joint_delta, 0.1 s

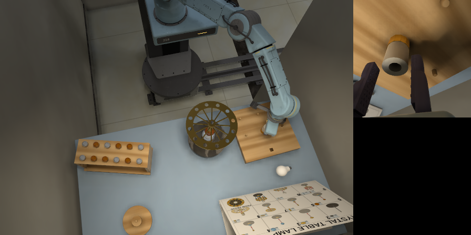R joints -35 75 -30 45 9 79 -70, 696 299 841, -1 0 -100, -86 50 0, 43. Torso joints 546. Base. Camera 996 -148 1947, -35 6 -94, 21 98 -2

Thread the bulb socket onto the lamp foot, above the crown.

R502514505497506484506500 B500500500
